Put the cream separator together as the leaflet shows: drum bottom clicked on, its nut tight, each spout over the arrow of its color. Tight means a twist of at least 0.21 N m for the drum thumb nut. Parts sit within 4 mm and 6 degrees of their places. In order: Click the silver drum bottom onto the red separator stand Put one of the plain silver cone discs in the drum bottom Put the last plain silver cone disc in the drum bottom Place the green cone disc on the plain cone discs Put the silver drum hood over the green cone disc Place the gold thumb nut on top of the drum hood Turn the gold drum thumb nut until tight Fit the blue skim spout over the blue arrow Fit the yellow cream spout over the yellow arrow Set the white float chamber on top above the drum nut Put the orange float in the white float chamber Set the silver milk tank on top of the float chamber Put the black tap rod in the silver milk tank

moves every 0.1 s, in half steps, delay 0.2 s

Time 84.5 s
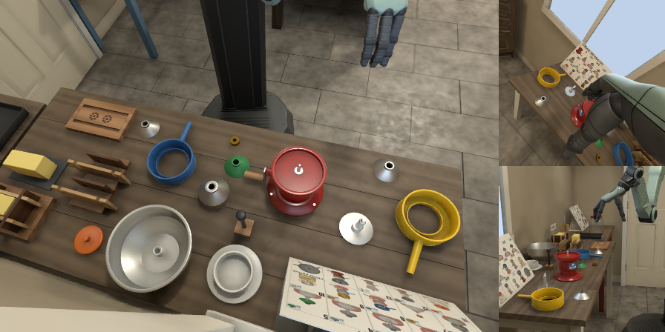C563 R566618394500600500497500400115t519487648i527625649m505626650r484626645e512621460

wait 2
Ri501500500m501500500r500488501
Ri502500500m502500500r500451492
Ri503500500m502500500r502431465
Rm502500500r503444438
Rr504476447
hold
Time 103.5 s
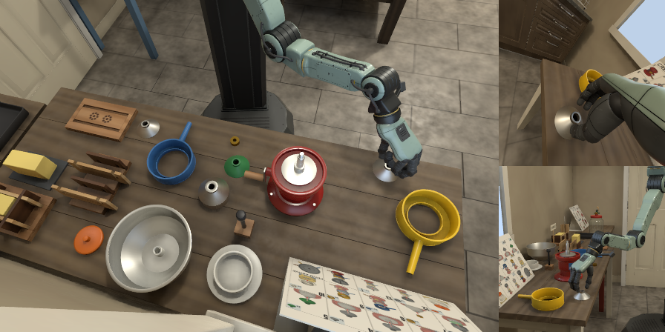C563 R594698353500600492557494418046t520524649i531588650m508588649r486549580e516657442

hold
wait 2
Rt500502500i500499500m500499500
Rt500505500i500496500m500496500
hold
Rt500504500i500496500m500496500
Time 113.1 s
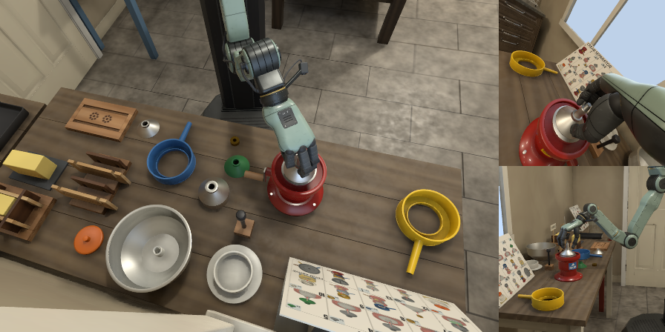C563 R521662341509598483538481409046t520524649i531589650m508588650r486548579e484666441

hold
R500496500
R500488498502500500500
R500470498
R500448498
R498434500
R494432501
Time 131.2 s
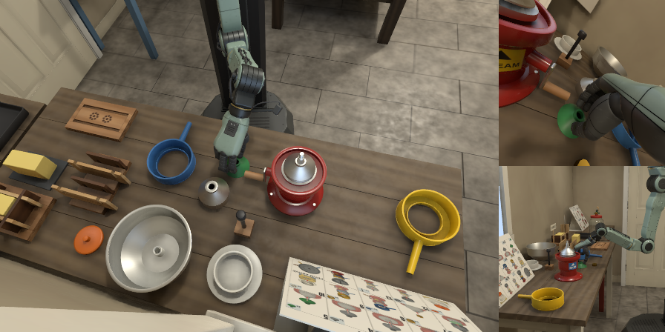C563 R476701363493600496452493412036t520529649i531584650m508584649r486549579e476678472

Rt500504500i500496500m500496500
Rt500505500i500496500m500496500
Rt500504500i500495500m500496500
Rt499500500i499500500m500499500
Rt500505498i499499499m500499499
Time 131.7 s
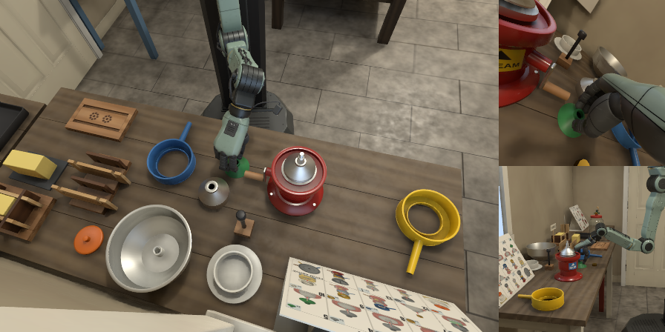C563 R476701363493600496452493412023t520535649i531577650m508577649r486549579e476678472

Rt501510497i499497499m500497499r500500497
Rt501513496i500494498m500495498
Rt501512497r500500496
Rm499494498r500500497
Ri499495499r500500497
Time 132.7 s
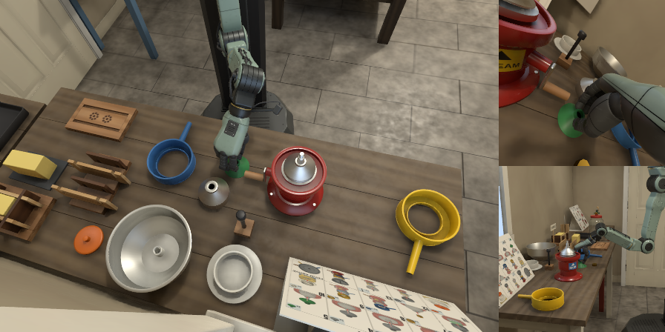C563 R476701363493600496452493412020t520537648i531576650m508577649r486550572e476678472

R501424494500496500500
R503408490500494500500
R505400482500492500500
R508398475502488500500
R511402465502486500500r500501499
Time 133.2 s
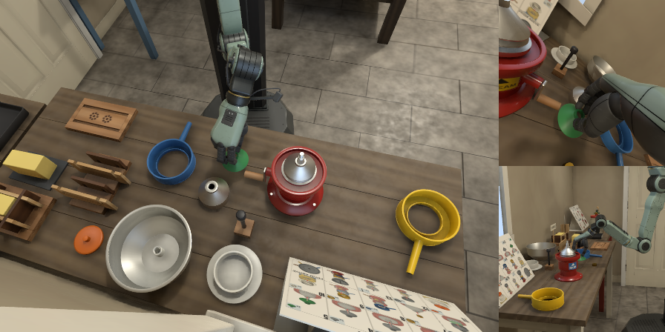C563 R477685361493600495455492411019t519538648i531576650m507576649r486551568e477676465

R515406456500484500500
R522412447500480500500
R533422440500476500500
R544432436500472500500
R557442440500470500500
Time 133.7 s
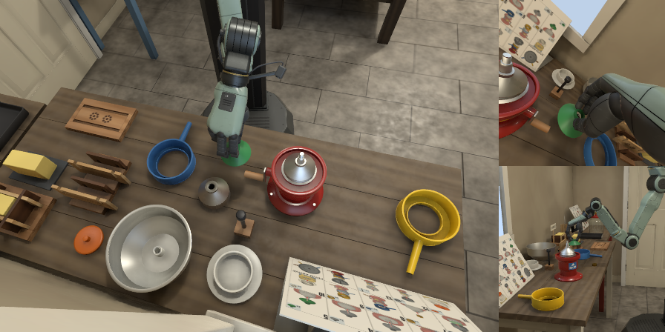C563 R481658351493600494468493405019t519538648i531576649m507576649r486552567e480667441

R572452450500468498500
R586462466498466498500
R595470486498466500500
R598478504498468500500
R597486516498474498500
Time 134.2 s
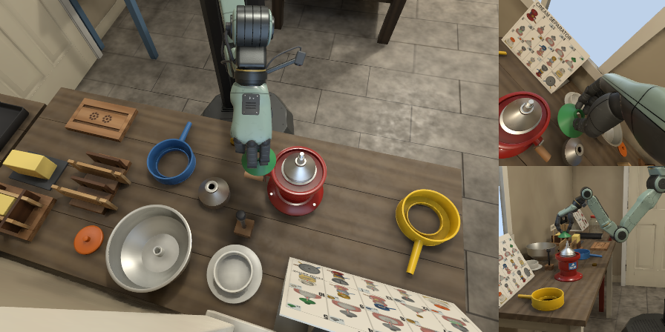C563 R498643336495600494497493400019t519538648i531576649m507576649r486552567e486654424

R578496520500480498500
R550508517500488498500
R527512512500494498500
R509508505
hold
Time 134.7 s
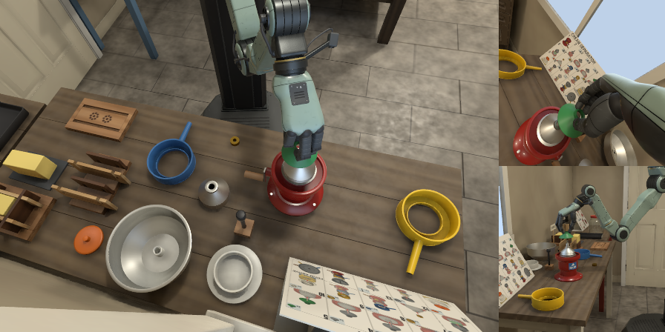C563 R520641339496600492519493402019t519538648i531576649m507576649r486552567e495652423

hold
hold
R499512504496500499500
R499526506494500499500
R499536504
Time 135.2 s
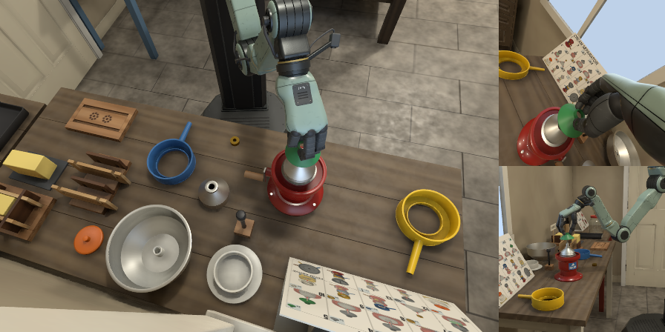C563 R522642340497600492520493402019t519538648i531576649m507576649r486552567e495653424

R500538502498500500500
R500540500
R500538500
R500532500
R500526502
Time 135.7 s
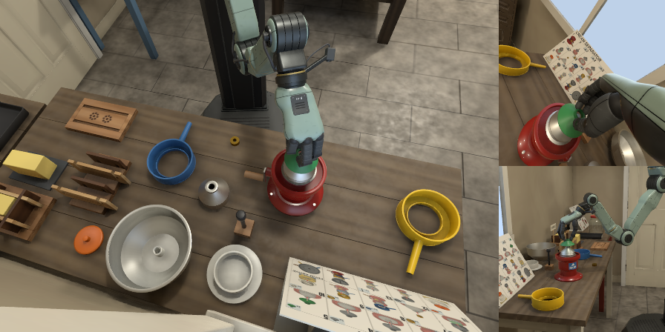C563 R522652340497599489520490403019t519538648i531576649m507576649r486552567e493659431

R500524502
R500520500
R500512500
hold
hold
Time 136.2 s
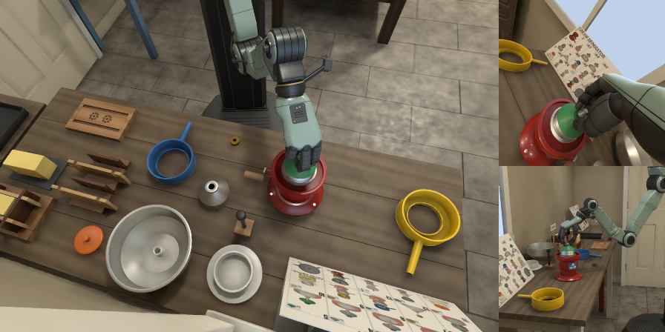C563 R522659340497599489520490403019t519538648i531576649m507576649r486552567e492662435

hold
Rt501505499i499497499m500497499
Rt500501500i500499500m500499500
Rt500499500i500501500m500501500
hold
Rt500500499i500501500m500502500
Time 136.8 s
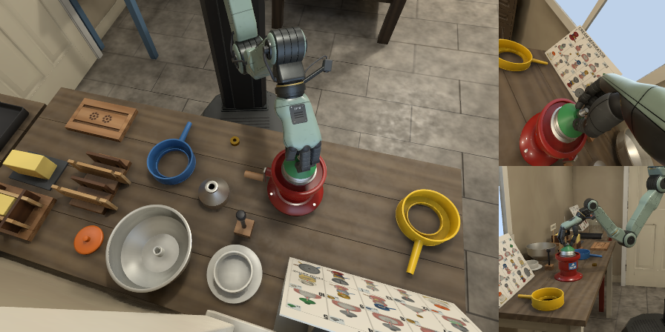C563 R522659341497599489520490403020t519537649i530576650m507576649r486552567e491662436

Rt500499500i500501500
Rt500495500i500505500m500505500r500500501
Rt500491500i500509500m500508500r500498505
Rt500488500i500511500m500511500r500499506
Rt500488500i500511500m500511500r500499506
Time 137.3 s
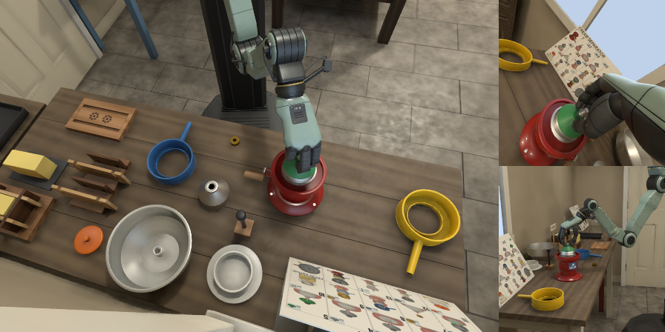C563 R522659341497599489520490403026t519534648i531579650m508579649r486552568e491662436

Rt501489500i500511500m501511500r500499506
Rt501489500i500511500m501511500r500498505
Rt500489500i500511500m500511500r500499504
Rt500489500i500511500m500511500
Rt500489500i500511500m500511500r500500501
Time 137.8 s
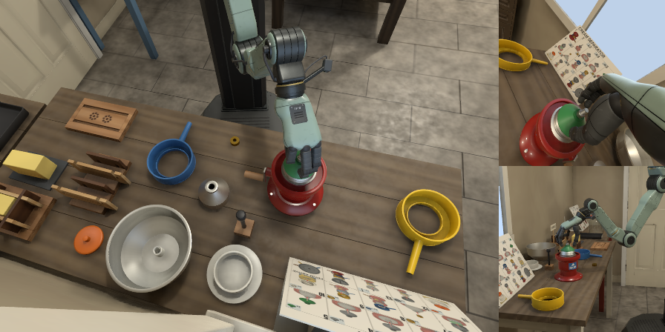C563 R522659340497599489520490403062t520516648i531598650m508597650r486549578e491662436

Rt500489500i500510500m500510500
Rt500489500i500510500m500510500
Rt500489500i500506501m500510500
Rt500491500i500505501m500509500
Ri500503500
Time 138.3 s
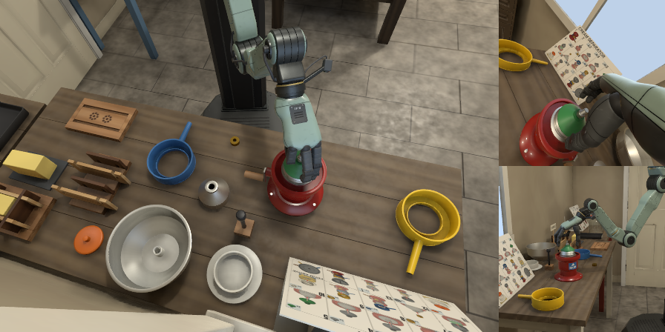C563 R522659341497599489520490403098t519498648i531616650m508615650r486549580e491662436

Ri500504499
hold
hold
hold
R500492500
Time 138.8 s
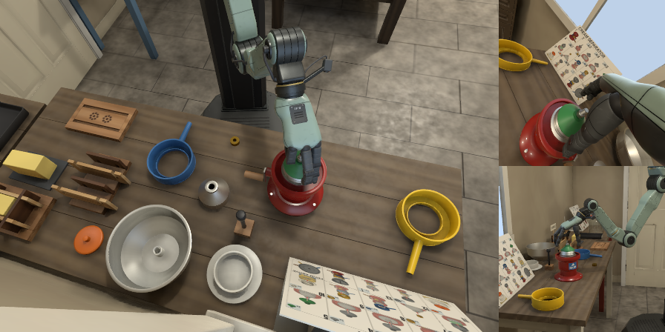C563 R522659341497599489520490403115t519489648i531624650m508623650r486549580e491662436

R500474500
R500454500
R500438500
R496432499
R492432499
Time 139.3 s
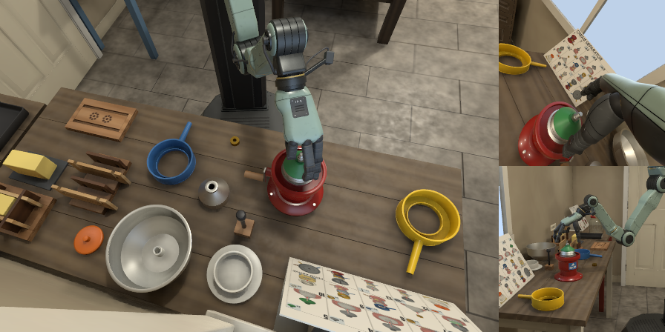C563 R522652341498599489520490403115t519489648i531624650m508624650r486549580e492660433

R474452498502502500500
R444484498502504500500
R420512496502506498500
R406530494502508498500
R404542494502508498500
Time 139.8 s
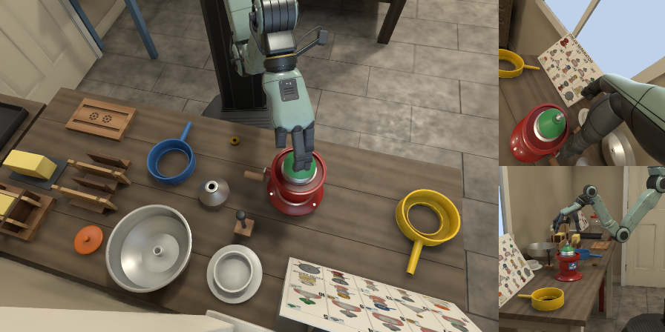C563 R513640340497599490518491402115t519489648i531624650m508624650r486549580e492654425

R406548496502510498500
R408548496502510498500
R410552497502510498500
R411558497502510498500
R414562495500510500500
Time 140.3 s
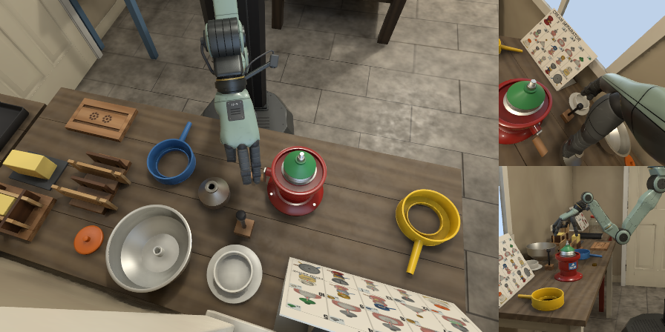C563 R487652339499600492510493401115t519489648i531624650m508624650r486549580e477660430

R422566497500508500500
R430574498500506498500
R440580497500504498500
R452586497500504500500
R470576500
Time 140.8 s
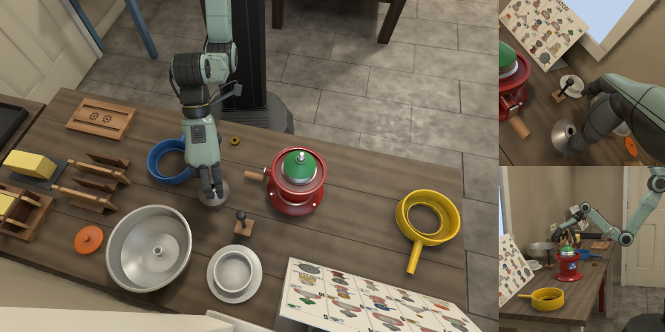C563 R465671338500600494502494400115t519489648i531624650m508624650r486549580e468666440

R488556500500502502500
R498532500
R500514500
hold
hold
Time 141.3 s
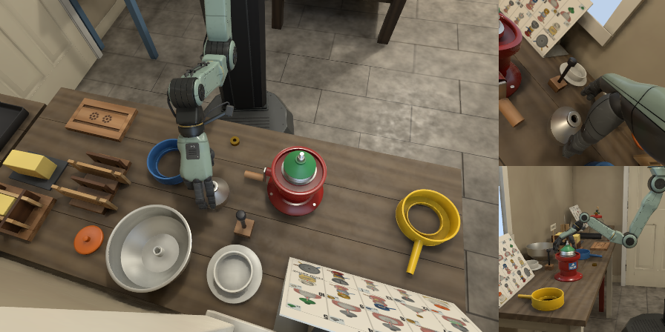C563 R459687338500600494500494400115t519489648i531624650m508624650r486549580e466670447

hold
R502512500
R502526500
R502540502
R502550502
R500548500
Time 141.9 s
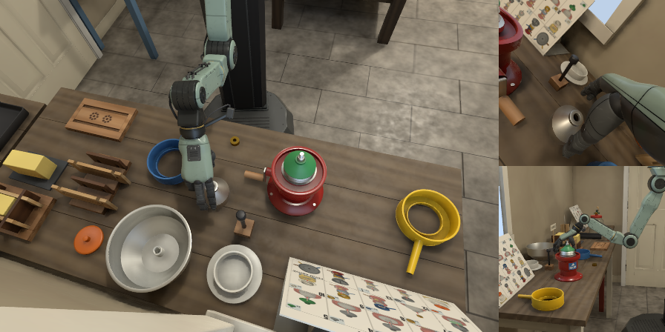C563 R459690338500600494500494400115t519489648i531624650m508624650r486549580e466670448

R500540500
R500532500
R500526500
R500514502
hold
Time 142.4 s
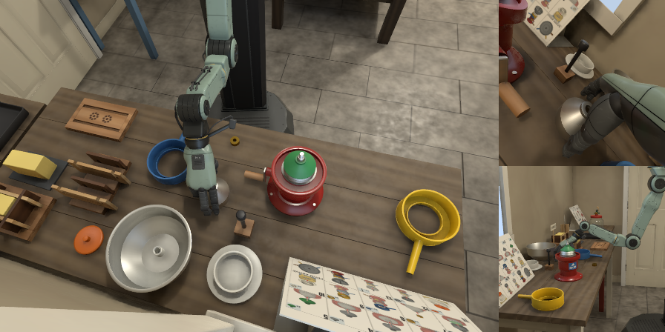C563 R459701338500600494500494400115t519489648i531624650m508624650r486549580e467672452

R500500500
hold
Rt500504501i500497500m500498500
Rt500508501i500494500m500495500
Ri500495500m500495500
Ri500495500m500495500
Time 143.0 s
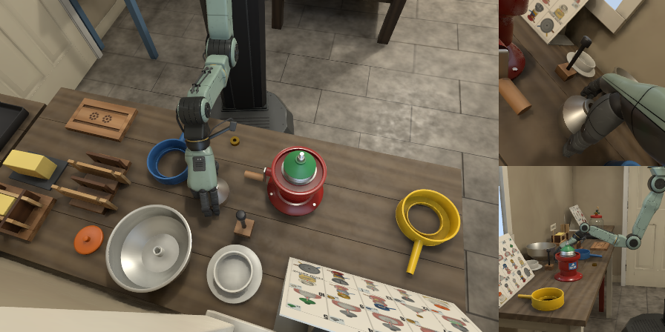C563 R459703338500600494500494400111t519491649i531621650m508622650r486549580e467672453

Rt500503499i500494500m500495500
Rt500503500i500495500m500495500
Rt500504500i500495500m500495500
Rt500505500i500495500m500495500
Rt500500499i500499500m500495500
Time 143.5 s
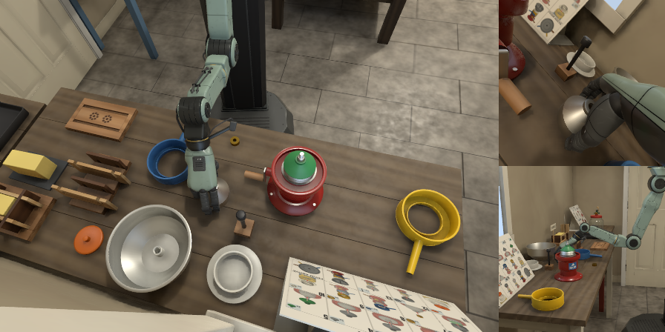C563 R459703338500600494500494400095t519499649i531612650m508614650r486549580e467672453

Rt500501500i500499500m500499500
Rt500509501i500496500m500497500r500500499
Rt500518502i499492501m500494500r500500496
Rt501522501i499489501m500491500
R500496500r500500496
R500482500t501521500m500490499r500500497
R500460498i499489500r500500497
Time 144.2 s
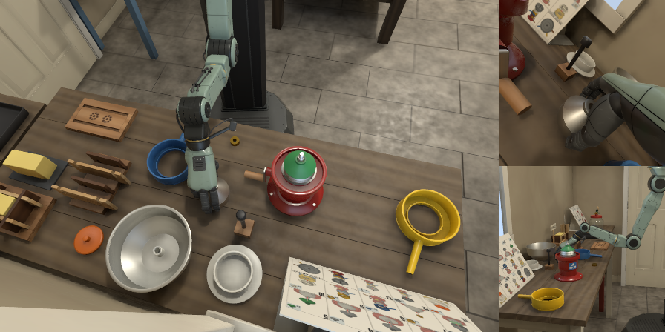C563 R459703338500600494500494400090t519501649i531610650m508611650r486549576e467672453

R504432499r500501497
R512410502500498500500
R522398501r500501497
R534398501500496500500
R546400501r500501497
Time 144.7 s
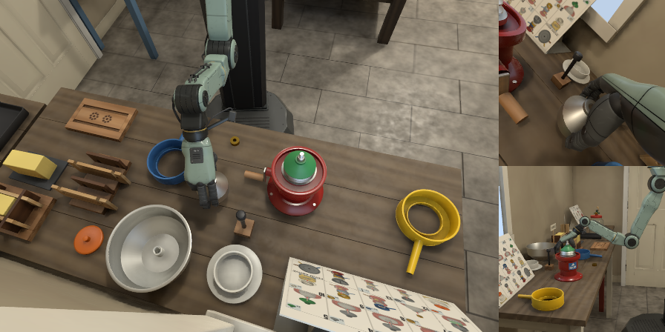C563 R461690338500600494501494400089t520501649i531610650m508610650r486550571e467671449

R556406502502494498500
R566414502502492498500
R575420501502492500500
R583426502502492500500
R589432503500492500500
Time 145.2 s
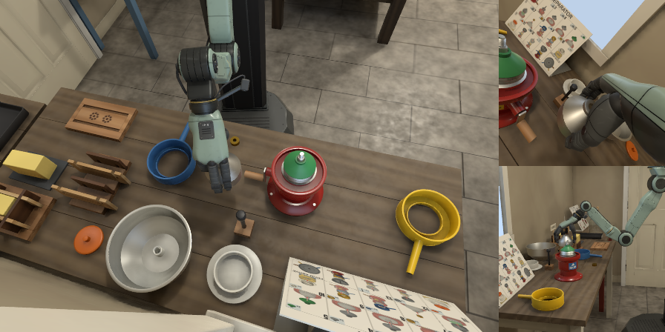C563 R474664339500600493505493400089t520501649i531609650m508610650r486551568e470665437

R590440503500490500500
R594446504500490500500
R597452502500490498500
R599458502500490498500
R592474504502492500500
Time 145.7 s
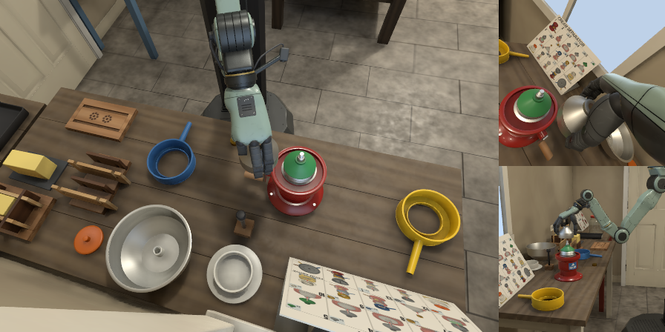C563 R498646339500600494514494401089t520501649i531609650m508610650r486551568e482657426

R580490504500494500500
R552512502
R524526502
R506520501500500498500
R500506500
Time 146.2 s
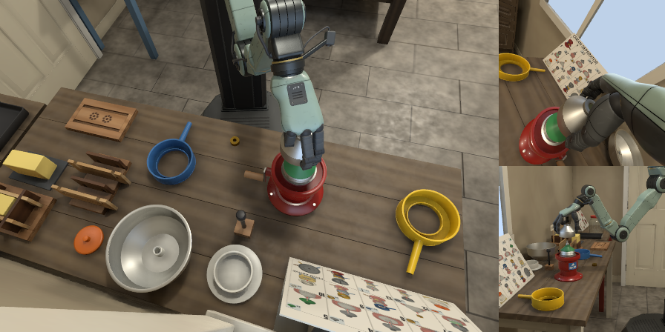C563 R521642340500600494520494402089t520501649i531609650m508610650r486551568e494653424

hold
hold
R500512502
R500528502502500500500
R500536502
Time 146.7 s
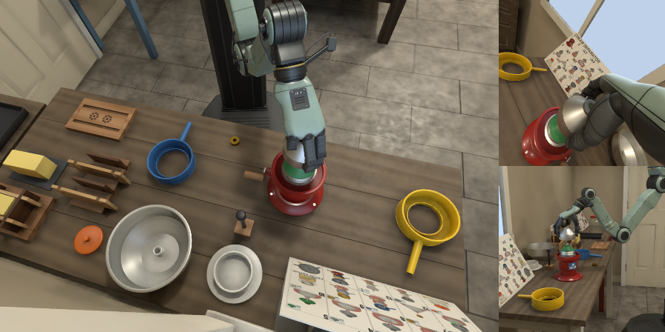C563 R522644340501600494520494402089t520501649i531609650m508610650r486551568e493654425

R500538500
R500542500
R500540500
R500542502
R500538502
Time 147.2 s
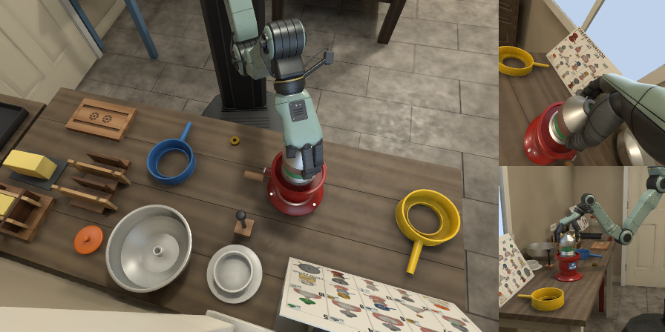C563 R522654340501600495520495402089t520501649i531609650m508610650r486551568e492658430

R500534500
R500526500
R500524502
R500520500
R500512500
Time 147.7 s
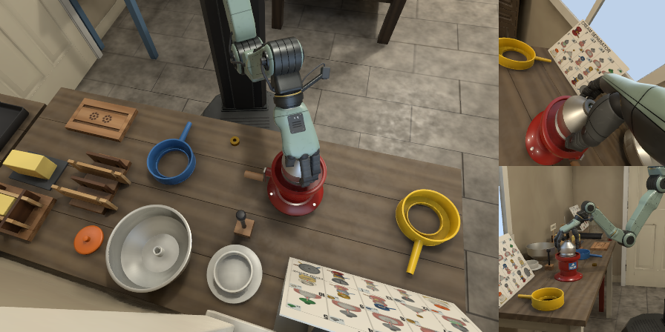C563 R522665340501600495520495402089t520501649i531609650m508610650r486551568e490662436

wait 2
Rt500516501i500492501m500493500r500501500
Rt500505500i500497500m500498500r500501500
Rt500499500i500501500m500501500r500499500
Rr500499500
Ri500501500m500501500
